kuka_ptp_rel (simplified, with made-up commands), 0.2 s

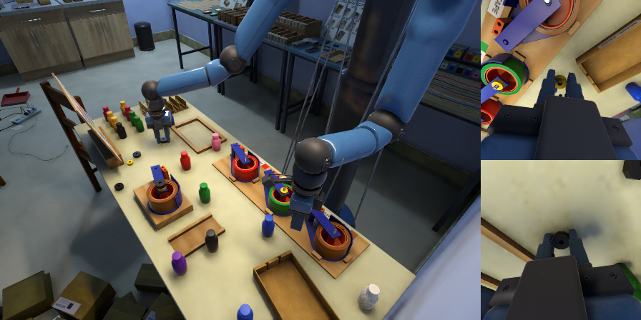R joints 31 27 52 0 -79 -91, 510 -470 6, 0 0 -100, 87 -50 0, 29. L joints 0 2 105 0 -107 120, 445 213 108, 0 0 -100, 87 50 0, 21. Torso joints 779. Base. Camera 828 456 694, -47 -59 -66, -78 62 0

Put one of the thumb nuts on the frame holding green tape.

R: PTP_REL {A1 0.00, A2 0.03, A3 -0.06, A4 0.00, A5 0.03, A6 0.00}
R: GRIP(0.0)
L: PTP_REL {A1 4.91, A2 -4.96, A3 5.27, A4 0.01, A5 -0.30, A6 -4.90}
L: GRIP(0.2)
